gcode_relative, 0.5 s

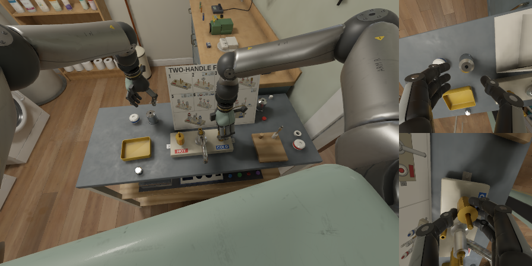R 451 -219 85, -12 -1 -99, -99 -7 12, 32, tips 0 -23 145, 23 15 145, 0 27 147, -23 16 145. L 672 81 141, 1 0 -100, -44 -90 0, 58, tips 0 39 145, 23 -37 146, 0 -37 147, -23 -37 146. Base. Head -16 58. Camera 123 -21 676, 51 -14 -85, -27 -96 0

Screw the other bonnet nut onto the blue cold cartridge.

T1 G91 G1 X-1.9 Y-3.0 Z0.4 A0.0 B-0.3 C-59.8 S17.1
T1 M100 (thumb) 0.0 1.3 -0.8
T1 M100 (middle) 0.0 -0.6 -1.0
T1 M100 (ring) 0.0 -1.3 0.0
T2 G91 G1 X-0.2 Y0.3 Z0.1 A0.0 B0.0 C0.0 S58.2
